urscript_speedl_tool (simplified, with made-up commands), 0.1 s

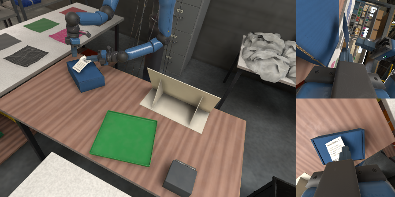R -386 682 1019, -9 99 -6, -56 0 83, 0. L -307 721 1044, -99 16 -6, -16 -99 -6, 0. Base. Camera 863, 9 70 70, 99 -12 0

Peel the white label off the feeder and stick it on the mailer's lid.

right: speedl(in_tool([0.000, 0.000, 0.000, 0.00, 0.00, 0.00]), a=5)
right: rq_move(255)
left: speedl(in_tool([-0.017, -0.011, 0.000, 0.02, -0.34, 0.06]), a=5)
left: rq_move(255)
set_base([0.000, 0.000, 0.00])
